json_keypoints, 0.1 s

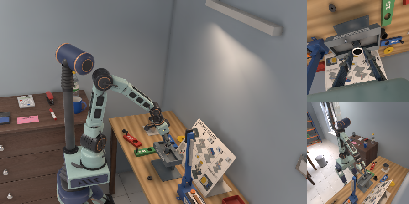R 479 9 981, 40 2 -92, -5 100 0, 38. Base. Camera -209 -1370 2099, 33 81 -48, 94 -33 9
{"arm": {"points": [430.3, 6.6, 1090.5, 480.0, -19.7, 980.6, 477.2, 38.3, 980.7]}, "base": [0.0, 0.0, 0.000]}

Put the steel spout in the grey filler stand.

{"arm": {"points": [430.6, 6.7, 1064.1, 480.0, -13.7, 954.2, 477.8, 32.3, 954.3]}}
